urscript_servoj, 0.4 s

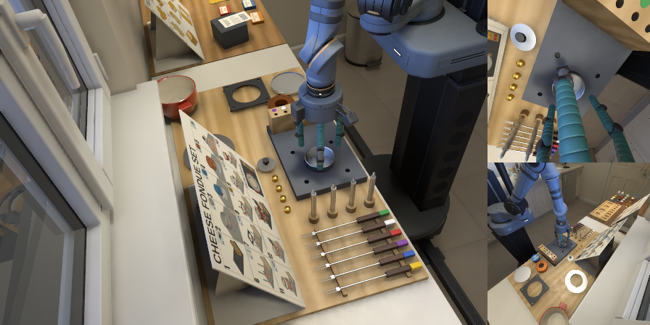R joints -29 -6 33 135 -4 13 53, 418 229 878, 0 0 -100, -34 -94 0, 95. Torso joints 796. Base. Camera 694 929 1662, -7 -68 -73, -96 24 -13
servoj([-0.5076, -0.1003, 0.5743, 2.3637, -0.0740, 0.2317, 0.9168])
rq_move(66)
set_torso([0.796])
set_base([0.000, 0.000, 0.0000])

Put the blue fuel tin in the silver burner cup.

servoj([-0.4686, -0.0888, 0.4448, 2.4516, -0.0833, 0.2786, 0.8922])
rq_move(108)
